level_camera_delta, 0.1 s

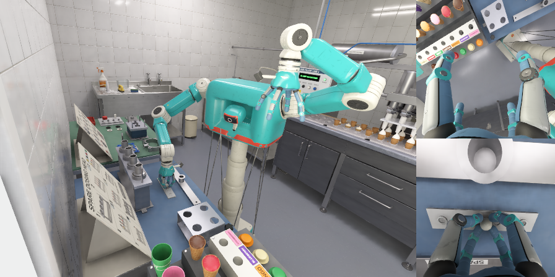R -175 715 970, 0 100 -1, -22 -1 -98, 20, tips 0 -15 123, 16 0 124, 0 17 123, -16 0 124. L 239 164 639, 0 100 0, -78 0 63, 126, tips 0 73 123, 73 0 123, 0 -73 123, -73 0 123. Base. Camera 736, 3 39 92, 100 -8 0

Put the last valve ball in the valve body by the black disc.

R501494499500500500482t500510496i486500494m500488495r508500494 L500500500 B500500500
